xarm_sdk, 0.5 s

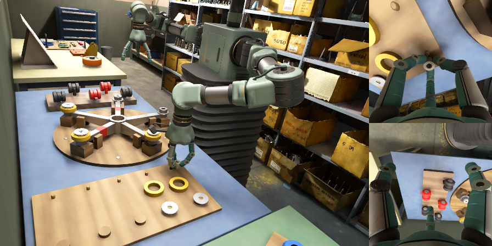R 364 -359 222, 0 0 -100, 29 96 0, 142, tips 0 -82 147, 71 41 147, -71 41 147. L 396 377 35, 0 0 -100, 14 -99 0, 18, tips 0 15 147, 15 -9 147, -15 -9 147. Base. Camera 710 1035 523, -40 -81 -42, -91 39 12
right.set_servo_cartesian([364.4, -359.2, 221.5, -180.0, 0.0, 163.0])
right.set_gripper_position(850)
right.move_thumb(0.0, -81.8, 146.7)
right.move_index(70.7, 40.8, 146.7)
right.move_middle(-70.7, 40.8, 146.7)
left.set_servo_cartesian([396.1, 377.4, 34.7, 179.9, 0.2, 8.0])
left.set_gripper_position(105)
left.move_thumb(0.0, 14.5, 146.8)
left.move_index(15.4, -8.8, 146.7)
left.move_middle(-15.5, -9.2, 146.6)
base.move(0.0, 0.0, 0.0)

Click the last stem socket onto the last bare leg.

right.set_servo_cartesian([364.3, -359.0, 221.6, -180.0, 0.0, 163.0])
left.set_servo_cartesian([395.0, 369.9, 65.8, 179.9, 0.2, 8.0])
left.set_gripper_position(0)
left.move_thumb(0.0, 2.2, 142.0)
left.move_index(0.7, -0.7, 139.7)
left.move_middle(-1.3, -1.0, 139.4)
